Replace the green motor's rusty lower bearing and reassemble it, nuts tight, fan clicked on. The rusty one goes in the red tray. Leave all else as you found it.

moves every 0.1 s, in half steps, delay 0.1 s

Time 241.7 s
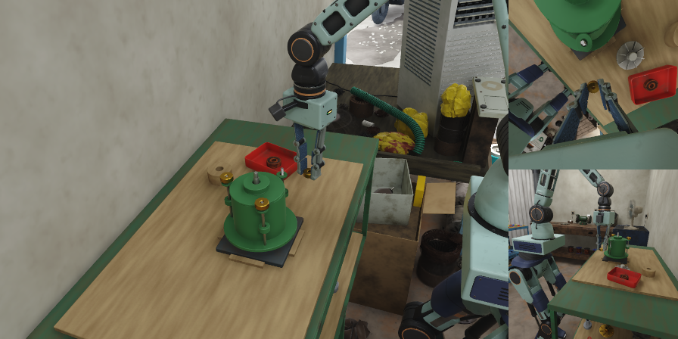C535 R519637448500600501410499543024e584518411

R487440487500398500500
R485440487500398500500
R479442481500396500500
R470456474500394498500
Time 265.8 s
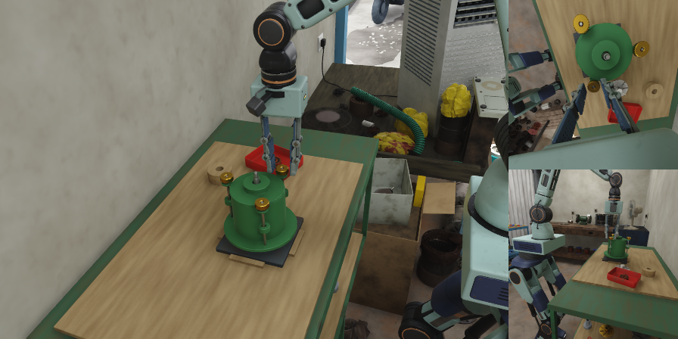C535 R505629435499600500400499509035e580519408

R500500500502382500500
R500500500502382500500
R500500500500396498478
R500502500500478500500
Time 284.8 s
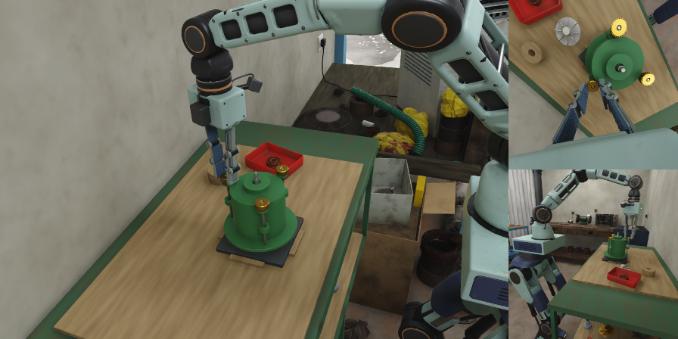C535 R476628432499600501555501417026e548540382

R504502498500506498500
hold
R504502498500506498500
R502502498498532498500
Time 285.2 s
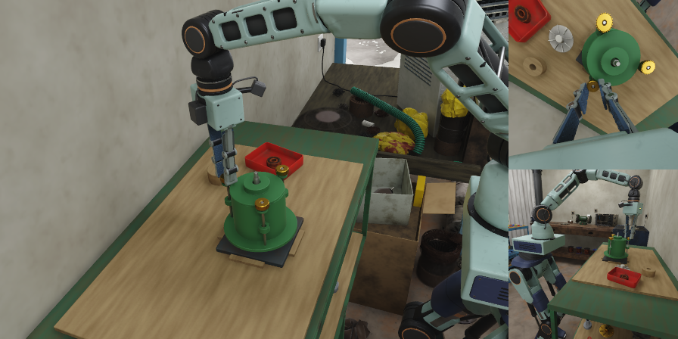C535 R476628432499600501552502415025e548540382

R500502500498556498500
R500502498500542500500
hold
R502502500500506500500
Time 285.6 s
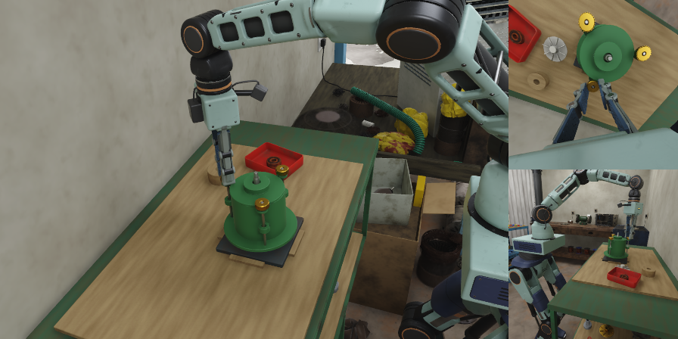C535 R476629432499600501528501404025e547541381

hold
R502502500500504500510
hold
hold
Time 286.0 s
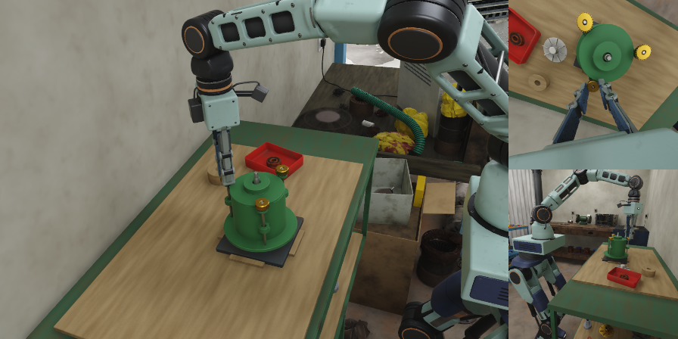C535 R476629432499600501526501404035e547541380

hold
R498498500500498498500
R500486500500478500500
R500474502500452500500
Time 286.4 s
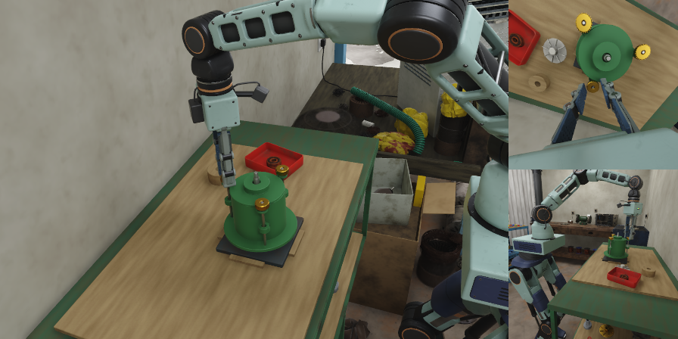C535 R476628432500600501532501405035e547541381

R509462515500424500500
R516462531500402500500
R530474556500392500500e523472546
R541490575500390500509e520476553
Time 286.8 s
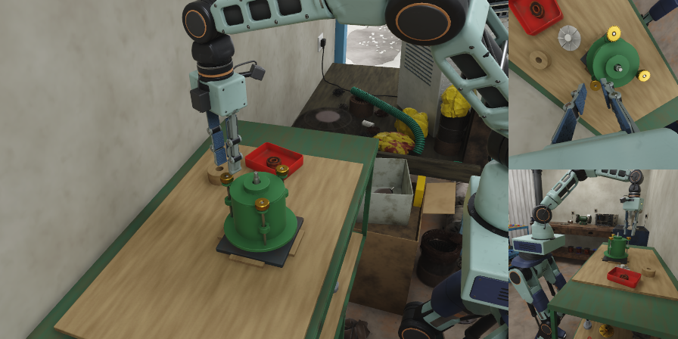C535 R479621437499600501578501438035e552535389

R546500585500390500500e520478559
R546502585500388500500e520480559
R539516571500390500500e514488551
R528534556500390500500
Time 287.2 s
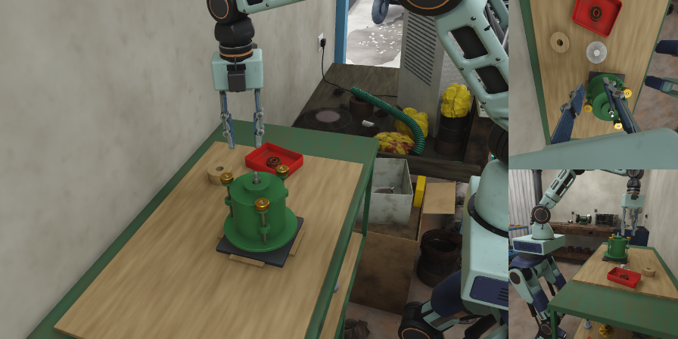C535 R489621455499600501599501516044e556531401

R521558539502388500500
R514578525502394500500
R509590517502414500500
R507592516500438500500
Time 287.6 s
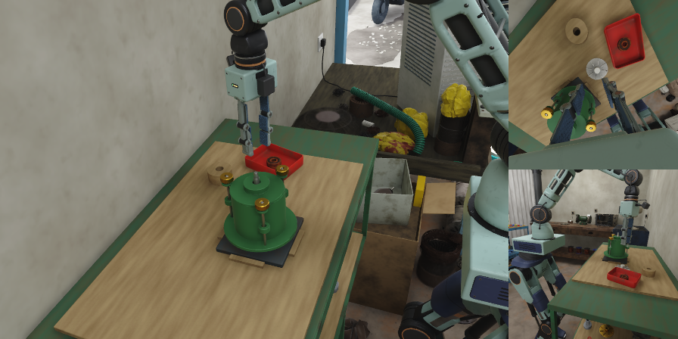C535 R493638463500600501552500585044e555532409

R507578512500466500500
R505564508
R502548504
R500532502
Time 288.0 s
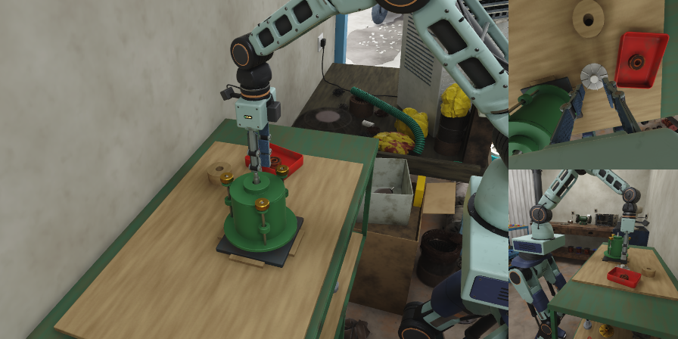C535 R494651465500600500539500592044e550537413

R500514500
hold
R500500500
hold
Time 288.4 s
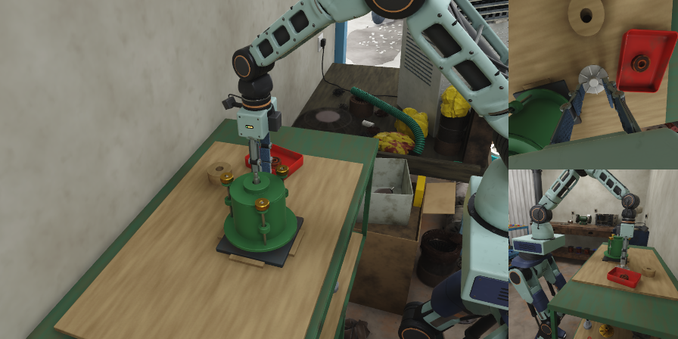C535 R494654465500600501539500592044e550537413

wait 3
R500502502
R500506502
R500512502
R500520500
R500524500
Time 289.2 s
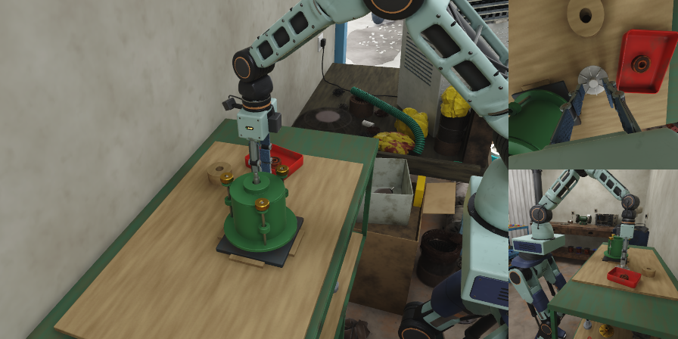C535 R494656465500600501539499592044e549538414

R500522500
R500516500
R500508500
hold
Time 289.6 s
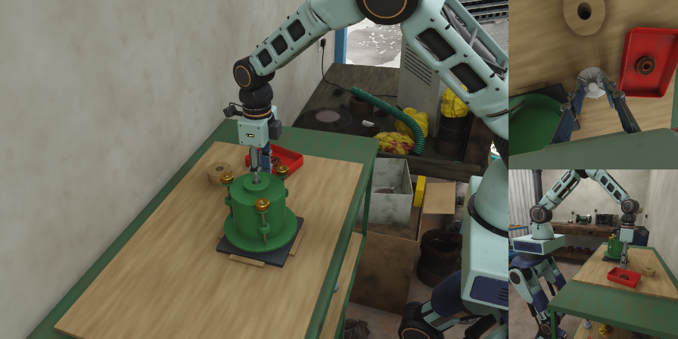C535 R494661465500600501539499592044e547540415

hold
R500500500500500500465
hold
hold
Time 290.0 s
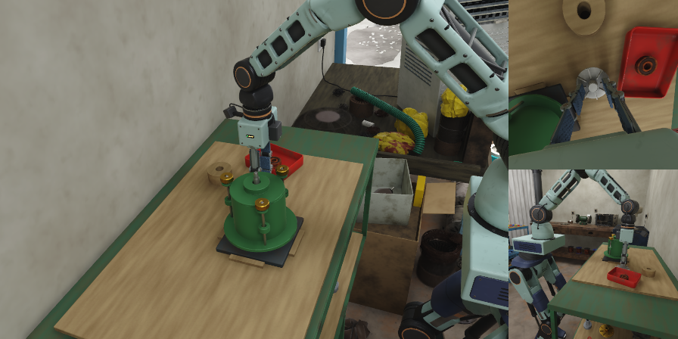C535 R494661465500600501539499592034e547540415

hold
hold
hold
hold
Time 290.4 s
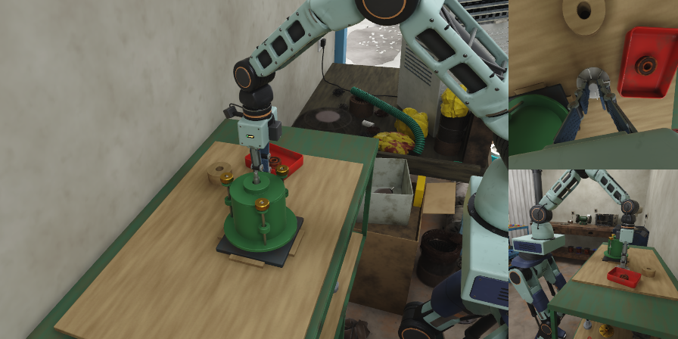C535 R494661465500600501539499592020e547540415

hold
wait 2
R500482498
R500460498
R500430494e525474480
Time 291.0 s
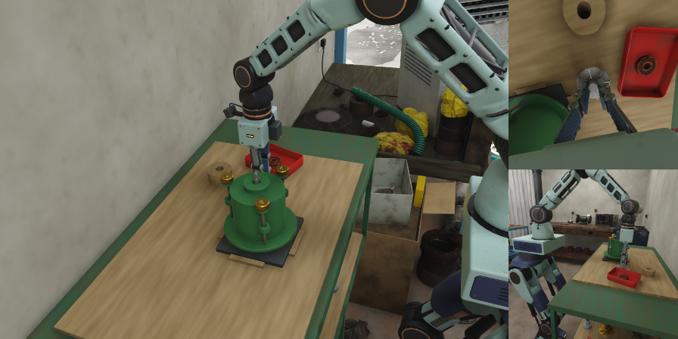C535 R494658465500600501539500592020e549538414

R501406488e534466476
R501392484e541464477
R501390484
R499392482
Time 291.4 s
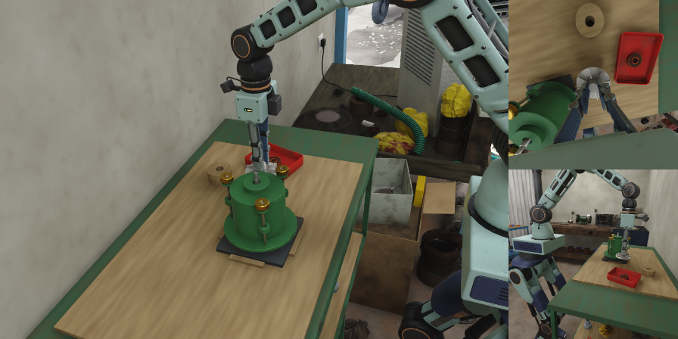C535 R494637462499600501539499592020e558530409

R498398474
R499418452
R497446426
R495468404
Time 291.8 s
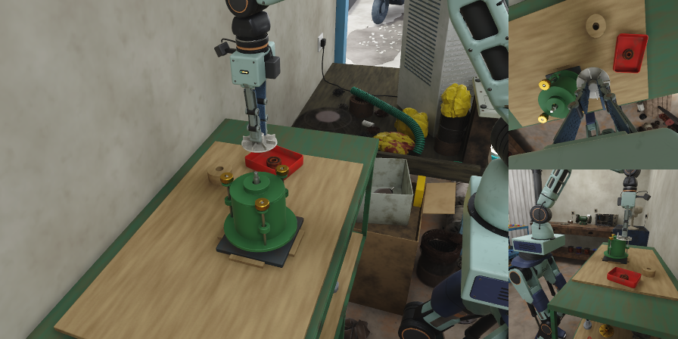C535 R494617452499600501539500592020e566525404

R497482394
R497490396
R496494408
R496506436
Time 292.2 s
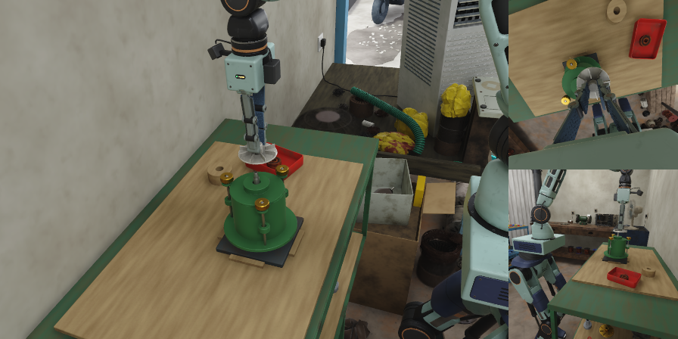C535 R493614432499600501539499592020e573522398

R498518464
R499516488
R500506498500500500500
hold
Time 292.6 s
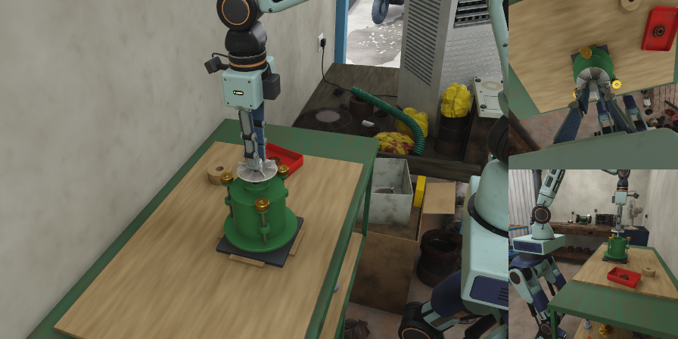C535 R492616425500600501539499592020e573522397

hold
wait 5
R496500502
R494504504
R496512504
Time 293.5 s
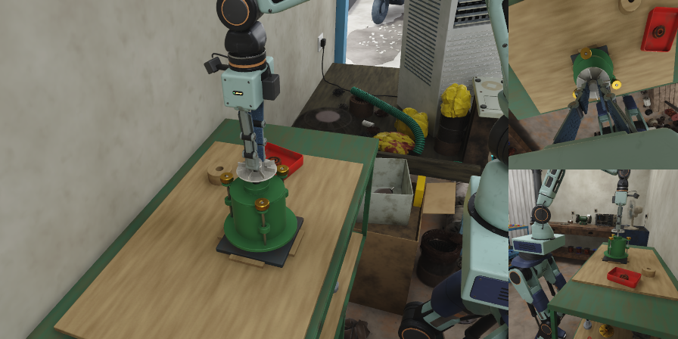C535 R492617426500600501539499592020e572522397

R498516502
R500518500
R500518500
hold
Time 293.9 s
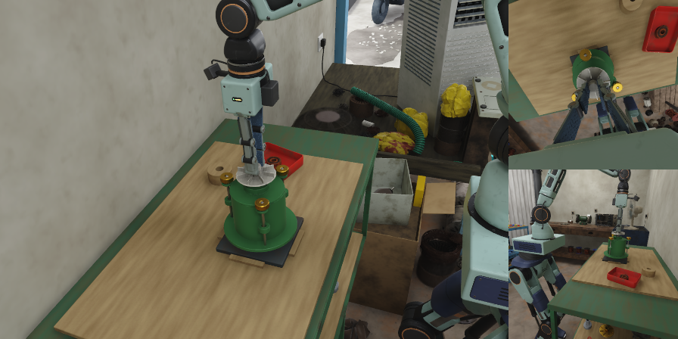C535 R491620426500600501539500592020e571523397

hold
hold
R500512500e493502492
R500520500e491504491
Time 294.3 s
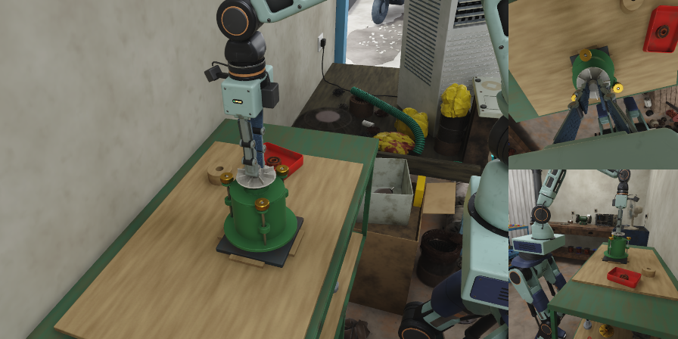C535 R491620426499600501539500592020e570523397

R500528500
R500536500
hold
R500536500
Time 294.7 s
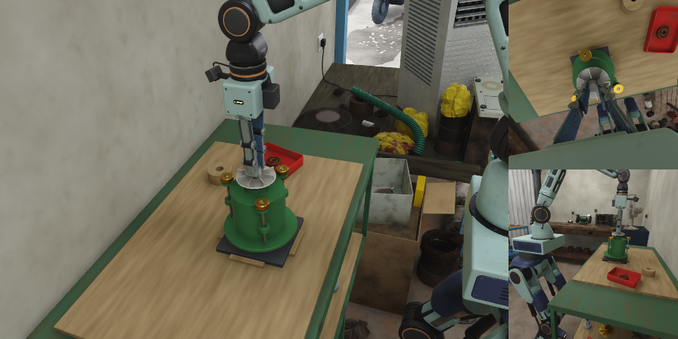C535 R491621426498600501539500592020e570523396

hold
hold
R500526500
R500516500
R500508500
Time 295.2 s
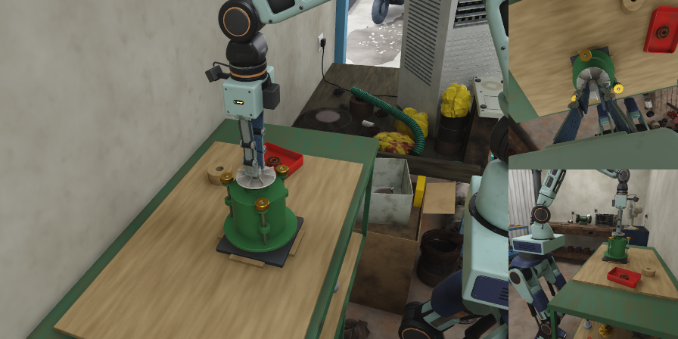C535 R491621426499600501539500592020e571523396

R502500500
R502498500
hold
hold
hold
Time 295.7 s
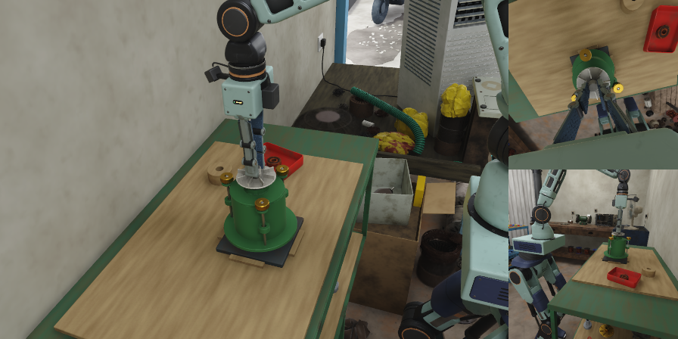C535 R491621426499600501539500592020e571523396

R500498500500500500523
hold
hold
hold
hold
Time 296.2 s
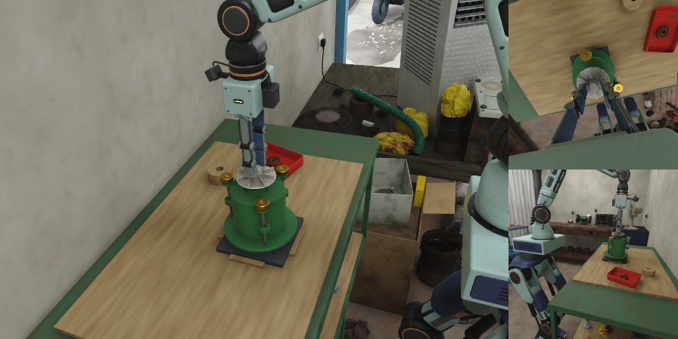C535 R491620426499600501539500592044e571522396

hold
R500498500
R500482500
R500458500
R500428500
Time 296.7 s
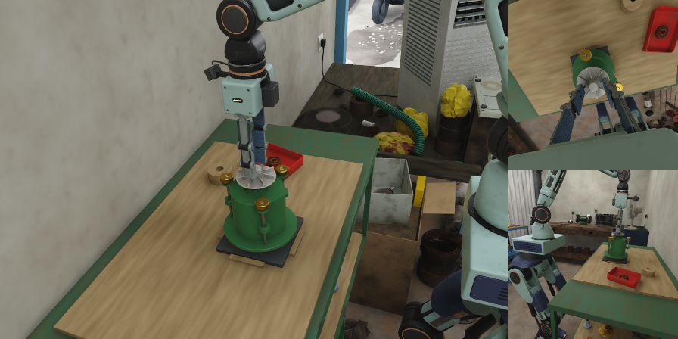C535 R491617426499600501539500592044e572522396

R500408500500500498540
R502422502500500498540
R500446500500500500540
R500474500500500500540
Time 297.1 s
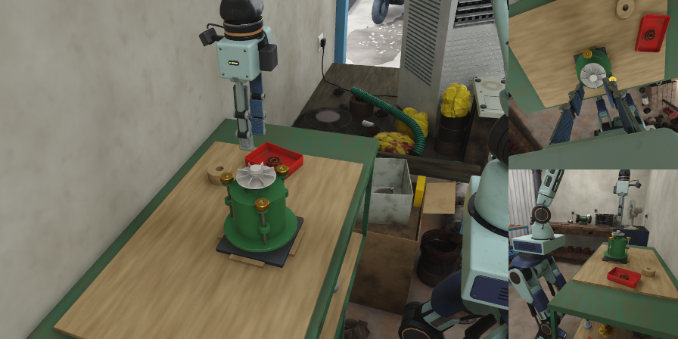C535 R491599426499600501539500592062e575520397

hold
hold
hold
hold
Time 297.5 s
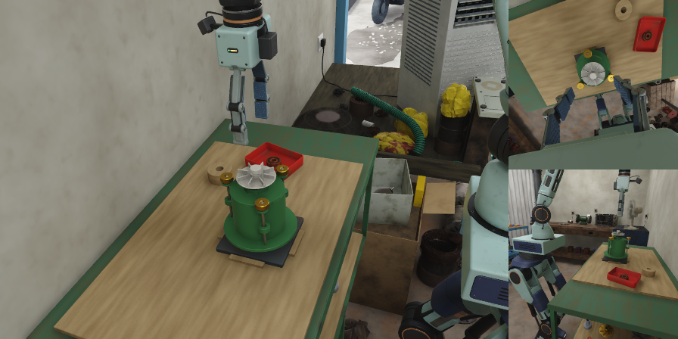C535 R491598426499600501539500592090e575520397

hold
hold
hold
hold
